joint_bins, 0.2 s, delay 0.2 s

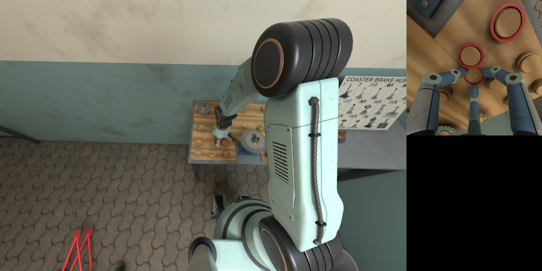R joints -18 36 118 -6 18 -85, 384 136 803, 1 1 -100, -32 95 1, 38, tips 0 -27 147, 23 14 146, -23 14 147. Torso joints 277. Base. Camera 36 212 1507, 46 2 -89, 4 -100 0

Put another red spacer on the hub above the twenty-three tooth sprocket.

128 128 128 128 128 128 43 128 130 127 124 126 126 132 126 126 128 128 128 128
